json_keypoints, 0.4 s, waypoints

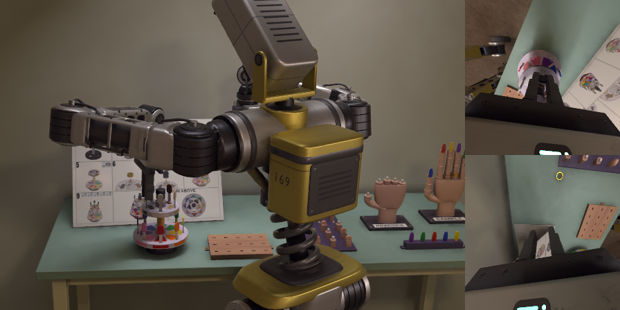R 499 -260 232, 0 0 -100, -98 20 0, 24. L 432 119 163, 1 5 -100, 98 -21 0, 16. Base. Camera -931 851 774, 76 -57 -31, -59 -81 3
{"right": {"points": [499.5, -259.6, 352.2, 520.9, -264.4, 232.2, 477.9, -255.6, 232.2]}, "left": {"points": [431.4, 113.4, 282.9, 450.0, 115.8, 163.0, 415.0, 123.2, 163.1]}, "base": [0.0, 0.0, 0.000]}

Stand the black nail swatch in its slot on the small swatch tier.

{"right": {"points": [499.9, -259.5, 351.9, 521.2, -264.2, 231.9, 478.3, -255.4, 231.9]}, "left": {"points": [431.6, 113.4, 280.9, 457.3, 114.2, 161.0, 407.6, 124.7, 161.1]}, "base": [-0.1, 0.0, 0.000]}
